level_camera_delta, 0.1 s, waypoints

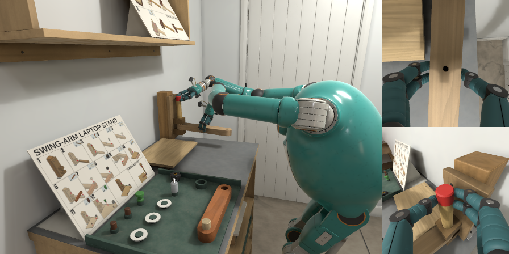R -72 254 1402, -80 36 -49, -52 0 85, 22, tips 0 -20 144, 12 20 146, -12 19 146. L 65 405 1329, -31 94 16, 45 0 89, 44, tips 0 31 145, 12 -30 146, -12 -30 146. Base. Camera 510, -1 29 96, 100 3 0

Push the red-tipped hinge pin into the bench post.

R500500500500500500486t500525489i500476490m500479491 L496497509500494499486t500470489i500524493m500524493 B500500500
